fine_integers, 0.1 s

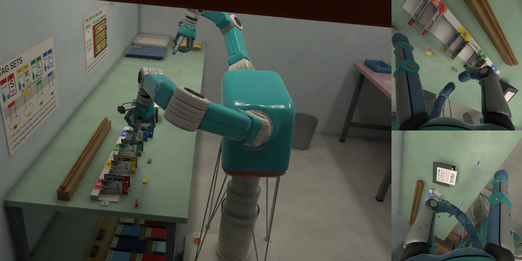R 337 -334 334, 24 7 -97, -92 33 -20, 0, tips 0 -6 111, 85 0 118, 0 6 111, -84 0 118. L 435 178 186, 21 -17 -96, 98 -2 21, 13, tips 0 13 111, 95 0 109, 0 -14 111, -96 0 109. Base. Camera 228 1302 788, 0 -89 -46, -100 -5 8
33659,-33437,33375,-16914,23605,-1156,0,0,-620,11088,8479,0,11769,0,591,11071,-8412,0,11813,43516,17759,18615,20649,19919,443,1333,0,1312,11105,9532,0,10942,0,-1361,11142,-9619,0,10863,0,0,0

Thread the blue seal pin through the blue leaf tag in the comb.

33148,-27325,33452,-17344,23128,-1105,0,0,-142,10744,8497,0,11765,0,-112,10553,-8505,0,11782,43537,17786,18645,20642,19911,440,1358,0,1365,11131,9705,0,10836,0,-1355,11057,-9669,0,10800,17,1,-1
